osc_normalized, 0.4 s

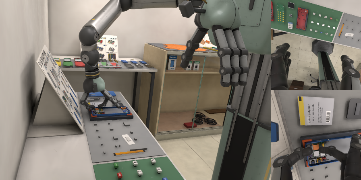R 479 -331 889, -16 -1 -99, -98 15 16, 13, tips 0 -17 128, 23 92 138, 0 14 131, -23 92 138. L 408 197 1191, 0 0 -100, 0 -100 0, 126, tips 0 76 145, 23 -74 147, 0 -74 147, -23 -74 147. Base. Camera 769 556 1282, -45 -84 -30, -89 44 9

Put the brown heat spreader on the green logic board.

[-0.001, 0.001, 0.047, 0.000, 0.000, 0.000, 0.78, 0.000, 0.000, 0.000, 0.000, 0.027, -0.022, 0.000, 0.000, 0.000, 0.000, 0.029, -0.025, 0.000, 0.000, 0.000, 0.000, 0.000, 0.000, -1.00, 0.000, 0.000, 0.000, 0.000, 0.000, 0.000, 0.000, 0.000, 0.000, 0.000, 0.000, 0.000, 0.000, 0.000, 0.000]
